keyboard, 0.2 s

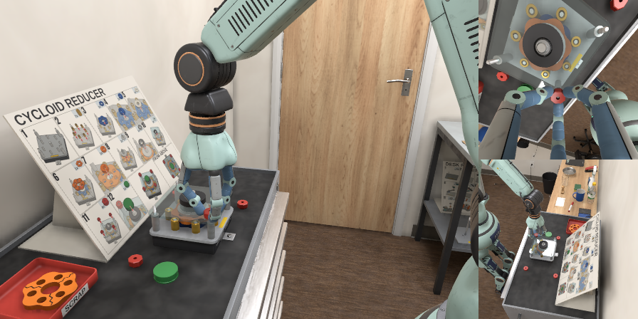R -52 328 577, 0 100 -1, 97 0 -22, 19, tips 0 -17 145, 14 9 145, -16 10 146. Base. Camera 1380, 0 37 93, 100 0 0

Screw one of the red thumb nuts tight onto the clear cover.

> q9 z5 thumb 0 -7 2 index 8 4 2 middle -7 5 2
